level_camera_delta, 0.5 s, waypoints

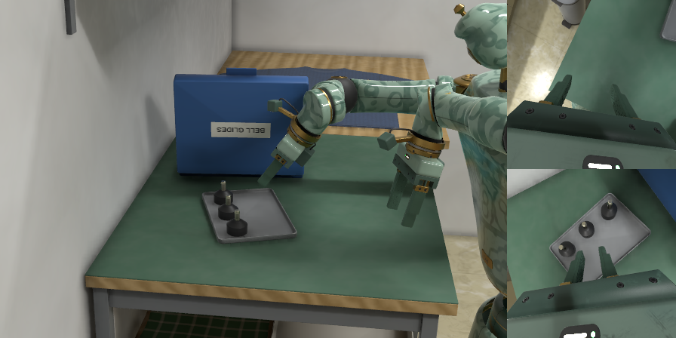R 39 638 1563, -53 82 19, 32 -2 95, 27. L 286 613 1342, -24 97 -5, -17 0 98, 70. Base. Camera 747, 1 37 93, 100 -2 0

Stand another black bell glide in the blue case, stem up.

R439509441498496500500 L500500500500500500500 B500500500
